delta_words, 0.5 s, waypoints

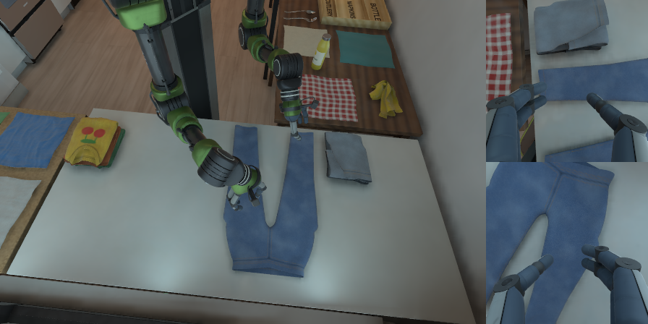R 39 721 259, 8 99 -15, -91 1 -42, 42, tips 0 -29 145, 12 30 146, -12 29 146. L 238 701 533, 45 89 -8, -29 6 -96, 60, tips 0 39 146, 12 -38 147, -12 -38 147. Base. Camera 838, 3 88 48, 100 -3 0

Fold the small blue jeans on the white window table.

R left 50 down 53 near 79 tipnear 2 cw 30 tipright 1 open 2t500498501i500499500m500501501 L right 0t500500500i500500500m500500500 B500500500
